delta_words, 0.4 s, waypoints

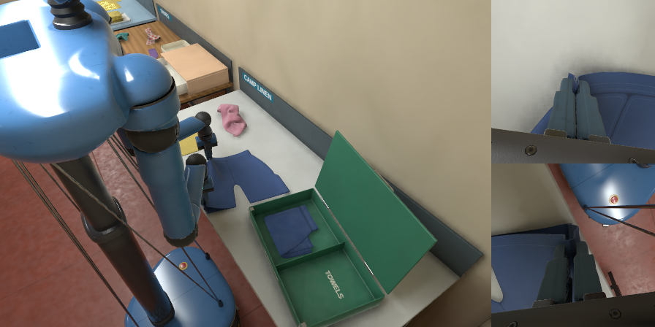R -218 1037 831, 0 100 -1, -97 0 -26, 10. L -226 1056 1129, -1 100 -1, 95 1 30, 5. Base. Camera 1111, -3 70 71, 100 4 0

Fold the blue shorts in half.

R left 17 up 1 away 6 cw 1 close 4 L left 9 away 6 cw 2 close 5
